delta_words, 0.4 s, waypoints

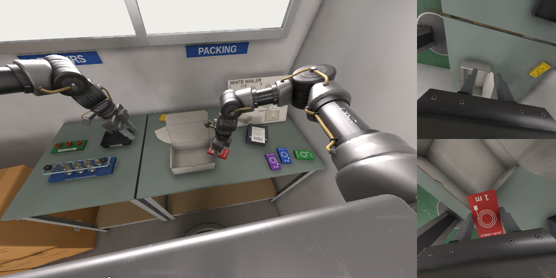R 49 591 384, -10 100 1, 43 4 90, 55. L -338 468 401, 24 97 5, -16 -1 99, 40. Base. Head -10 52. Camera 714, 0 79 61, 100 0 0

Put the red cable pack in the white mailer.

R left 106 down 5 away 12 tipaway 2 ccw 26 tipleft 4 close 2 L right 0 B500500500
